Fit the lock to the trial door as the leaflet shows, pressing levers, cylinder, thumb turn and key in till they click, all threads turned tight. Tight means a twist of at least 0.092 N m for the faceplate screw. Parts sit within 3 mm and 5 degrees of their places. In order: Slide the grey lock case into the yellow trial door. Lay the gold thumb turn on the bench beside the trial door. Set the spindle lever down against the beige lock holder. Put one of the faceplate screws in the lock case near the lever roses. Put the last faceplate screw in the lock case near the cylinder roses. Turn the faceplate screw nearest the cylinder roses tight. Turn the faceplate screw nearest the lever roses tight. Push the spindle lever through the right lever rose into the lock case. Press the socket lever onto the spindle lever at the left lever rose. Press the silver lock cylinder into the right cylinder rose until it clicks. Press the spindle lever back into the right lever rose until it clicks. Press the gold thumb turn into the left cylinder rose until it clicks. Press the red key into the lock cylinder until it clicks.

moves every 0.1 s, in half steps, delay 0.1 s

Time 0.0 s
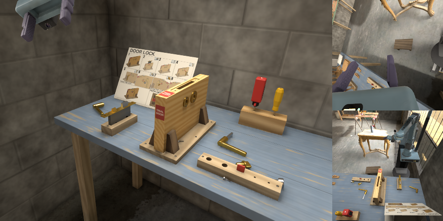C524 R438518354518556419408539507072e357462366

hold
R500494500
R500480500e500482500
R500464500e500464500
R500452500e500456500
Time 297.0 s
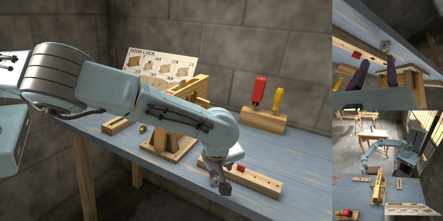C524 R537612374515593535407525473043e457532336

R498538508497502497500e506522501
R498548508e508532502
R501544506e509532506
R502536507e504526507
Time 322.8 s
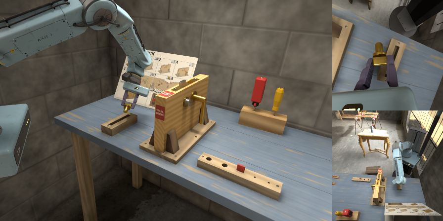C524 R458597456474584452405469499029e449505418

R475498525533488506500
R474496529535490507500
R474496531536492505500
R475494535536492503500e514496458
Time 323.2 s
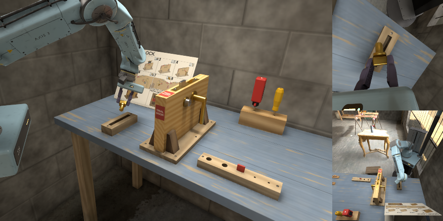C524 R454596461473592470407468484029e451502412

R476492537537492501500
R480492538535494498500
R480490540535496498500
R482486541536498496500
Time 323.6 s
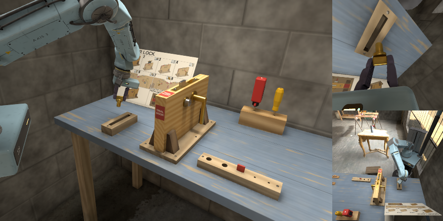C524 R449595469475597494408474471029e453501404

R488486542536500495500
R491484543537502493500
R496482542535504490500
R500480541536504488500
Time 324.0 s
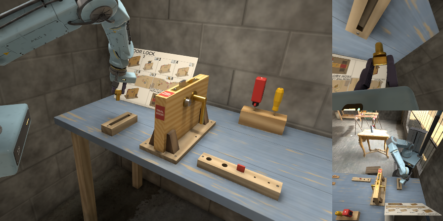C524 R446591480480595524407489466029e454499397

R505480538534506486500e496488484
R512480536531508483500
R517478533530512480500
R520478530528512480500
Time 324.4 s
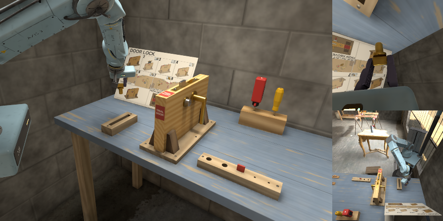C524 R449586488494588547405509471029e451494396

R519486521523512483500
R518492513514510487500
R509492506508506492500
R502496500505504495500
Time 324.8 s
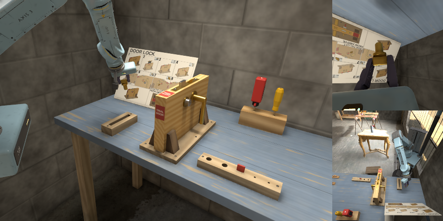C524 R452584491506582556405521479029e442484404

R507494504508506492500e410452583
R521484507512510484500e408462580
R538478505516514477500e409472578
R540478504514516475500
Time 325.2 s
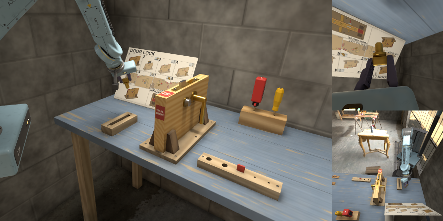C524 R455581492517576562406532487029e420473423

R542484496511518474500
R544488490509520471500
R543490484506522468500
R545494478502522467500
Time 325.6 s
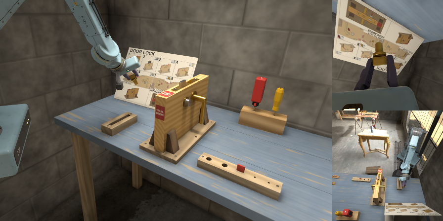C524 R463578491538567564413549500029e411473431

R544498472499522469500
R541500467495522470500
R538502462491522471500
R535504459489520470500
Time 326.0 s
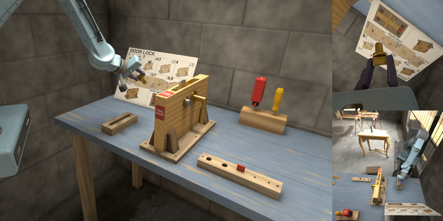C524 R473576484564555554430570513029e400478444

R533506457487520470500
R531506458484520471500
R527508457482518473500
R524510454480516474500
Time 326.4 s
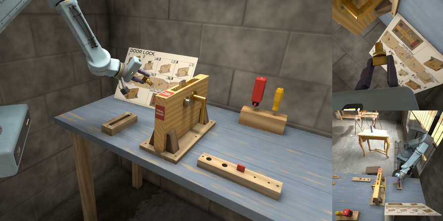C524 R480576475581543539449585513029e393486455

R521510456477516476500
R518508459475516475500
R516508461475514475500
R513510462473512477500
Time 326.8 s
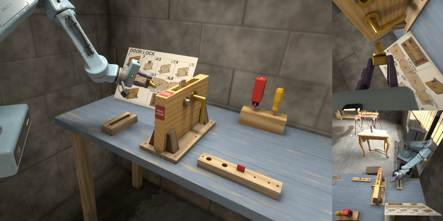C524 R484577467591534524464593503029e388494463

R511510464472512479500
R510508467470510478500
R509508471470508478500
R513508474472508481500
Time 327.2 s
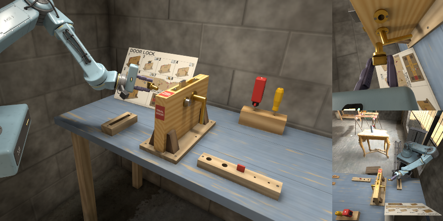C524 R486579459597522512480597485029e381510472

R543504469482506489500
R575506465493502496500
R574530467
R546552480
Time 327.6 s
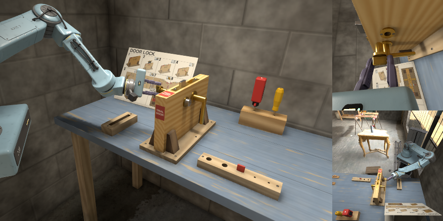C524 R498580453599516506486596475029e385521475

R520540493
R507514496
hold
hold
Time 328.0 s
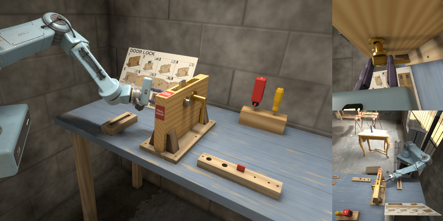C524 R501587451598516507486596475029e393528474

R505498505
R508494510500498498500
hold
R501498502
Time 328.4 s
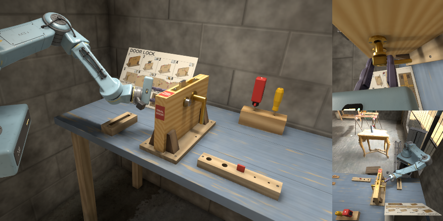C524 R503586452599515508487596475029e393528474

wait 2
R500500498
R505500497
R509500496
R512500493
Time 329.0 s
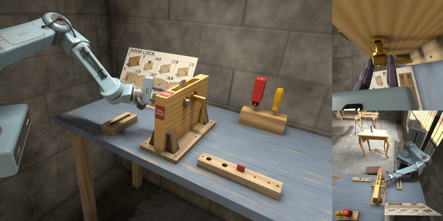C524 R503586452599515508487596475029e394528474

R513500491
R515500491
R516500492
R515500491
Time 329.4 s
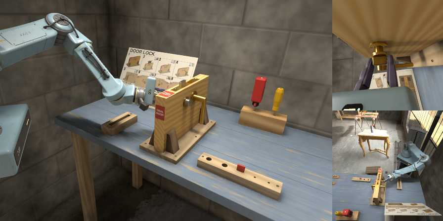C524 R506586450599515508487596475029e397528473

hold
R502500499
hold
hold
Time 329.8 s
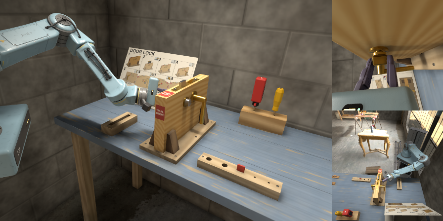C524 R508586449599515508487596475029e399528473

R500500500500500500510
hold
hold
hold
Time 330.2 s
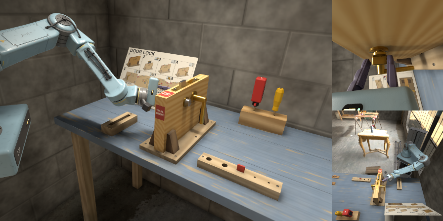C524 R508586449599515508487596475040e399528473

R500502500
R500504500
R500506500505502497500
R502502500515508491500
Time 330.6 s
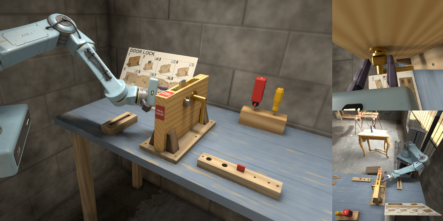C524 R508587449599515507487596476040e399529473

R502500500519512488500
R502500500520512486500
R502500500520512486500
R501500502522512487500
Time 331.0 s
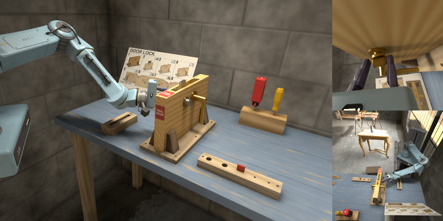C524 R508587449600504500496600492040e396537475

R500498502517510490500
R500496500
R500494500
R500496500500500498500
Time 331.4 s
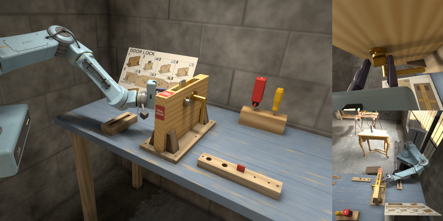C524 R508586449600500496500600500040e395539475

hold
R500500500
R500500500500500500460
hold
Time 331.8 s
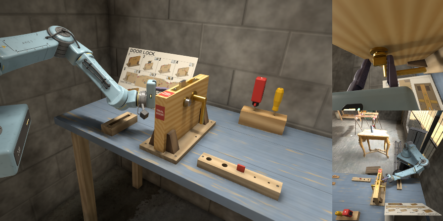C524 R508586449600499496501600500040e394540475

R500500500
hold
hold
hold
